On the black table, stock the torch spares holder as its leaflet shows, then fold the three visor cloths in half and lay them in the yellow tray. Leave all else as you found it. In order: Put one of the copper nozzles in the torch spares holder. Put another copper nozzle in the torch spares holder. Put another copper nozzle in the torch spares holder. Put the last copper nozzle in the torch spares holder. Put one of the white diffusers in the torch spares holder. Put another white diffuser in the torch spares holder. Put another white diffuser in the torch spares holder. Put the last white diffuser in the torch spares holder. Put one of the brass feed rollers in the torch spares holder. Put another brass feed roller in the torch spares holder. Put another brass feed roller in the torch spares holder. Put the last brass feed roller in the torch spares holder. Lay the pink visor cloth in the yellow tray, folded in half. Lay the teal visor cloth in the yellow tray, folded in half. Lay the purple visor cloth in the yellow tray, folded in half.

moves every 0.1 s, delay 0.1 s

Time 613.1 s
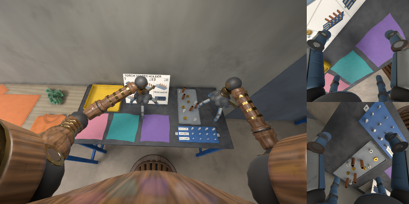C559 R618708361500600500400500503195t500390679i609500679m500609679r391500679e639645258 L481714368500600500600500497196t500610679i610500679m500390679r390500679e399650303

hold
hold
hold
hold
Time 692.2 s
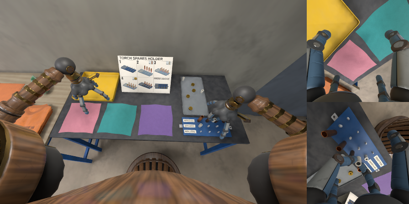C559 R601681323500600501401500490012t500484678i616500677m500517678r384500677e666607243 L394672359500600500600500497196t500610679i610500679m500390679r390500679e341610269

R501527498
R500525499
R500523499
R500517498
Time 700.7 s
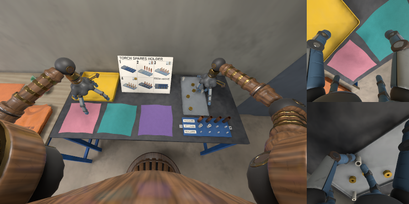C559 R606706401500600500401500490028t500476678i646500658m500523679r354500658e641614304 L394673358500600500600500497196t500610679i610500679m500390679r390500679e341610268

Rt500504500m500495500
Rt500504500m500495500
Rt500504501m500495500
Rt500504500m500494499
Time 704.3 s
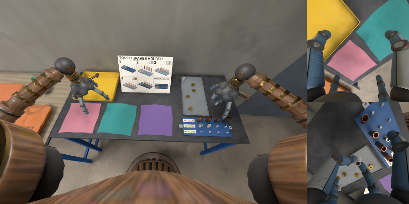C559 R612677353500600501401501490012t500483678i616500677m500515678r384500677e665605262 L394672358500600500600500497196t500610679i610500679m500390679r390500679e341610269

R505500463e505497468
R504500463
R504500464
R504501466
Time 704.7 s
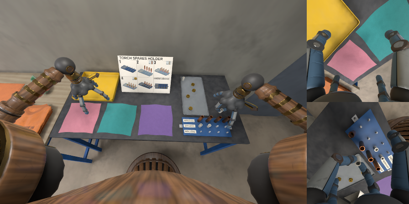C559 R615677335500600501401500490012t500483678i616500677m500515678r384500677e667605243 L394672358500600500600500497196t500610679i610500679m500390679r390500679e341610269

R505505468
R504510471
R502518481
R501524492
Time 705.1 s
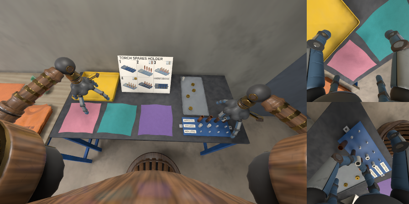C559 R616680324500600501401500490012t500483678i616500677m500515678r384500677e667605232 L394672359500600500600500497196t500610679i610500679m500390679r390500679e341610269

R500526498
R500525499
R500523499e501499505
R500519499e505489509
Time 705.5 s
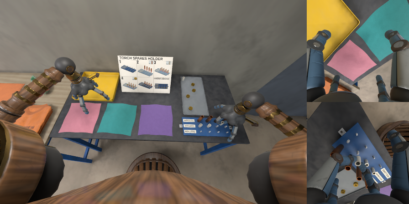C559 R617692322500600500401500490012t500483678i616500677m500515678r384500677e665609230 L394672359500600500600500497196t500610679i610500679m500390679r390500679e341610269

R500511498e504491507
Re502497503
R500499499
hold
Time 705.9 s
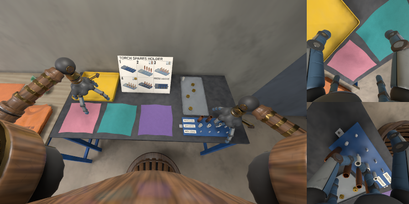C559 R617697322500600500401500490012t500483678i616500677m500515678r384500677e666606232 L394672358500600500600500497196t500610679i610500679m500390679r390500679e341610269

Rt500512493m499485491
hold
R500500499
R499502500
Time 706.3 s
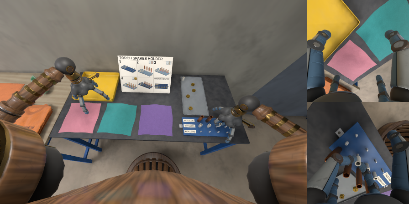C559 R617696322500600500401500490012t500483678i616500677m500515678r384500677e666606232 L394672359500600500600500497196t500610679i610500679m500390679r390500679e341610269

R499503500
R500503499
R500503499
R500504499
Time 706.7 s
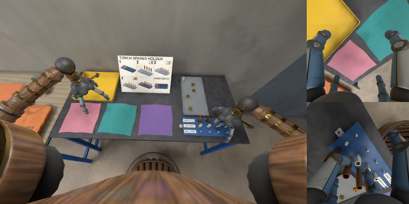C559 R617698322500600500401500490012t500483678i616500677m500515678r384500677e666607232 L394672359500600500600500497196t500610679i610500679m500390679r390500679e341610269

R500505499
R500505499
R499505499
R499505499
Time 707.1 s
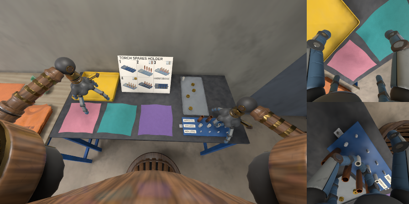C559 R617700322500600500401500490012t500483678i616500677m500515678r384500677e665608232 L394672359500600500600500497196t500610679i610500679m500390679r390500679e341610269

R500505499
R500505499
R500505499
R500504499
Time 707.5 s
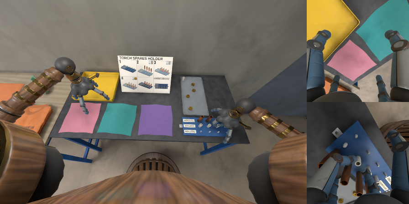C559 R616703322500600500401500490012t500483678i616500677m500515678r384500677e665609233 L394672359500600500600500497196t500610679i610500679m500390679r390500679e341610269

R500502499
hold
hold
Rt500506497m500492496
Rt500499500m500499500
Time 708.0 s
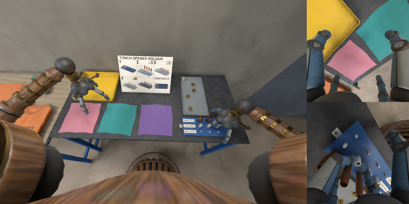C559 R616704322500600500401500490012t500483678i616500677m500515678r384500677e665609233 L394672359500600500600500497196t500610679i610500679m500390679r390500679e341610269

Rm500501500
Rt500499500m500502500
Rt500498499m500502499
Rt500497500m500503500
R500500499t500497500m500503500
